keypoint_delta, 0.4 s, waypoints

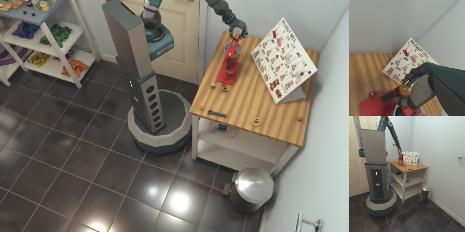R 298 1119 1185, -2 100 -4, 100 2 3, 36, tips 15 21 125, 24 72 125, 6 72 125. Base. Camera 2125, -5 86 51, 100 6 0

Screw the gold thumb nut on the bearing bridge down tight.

R486505530536490426519489461t500499500i500501500m500500500 B500500500
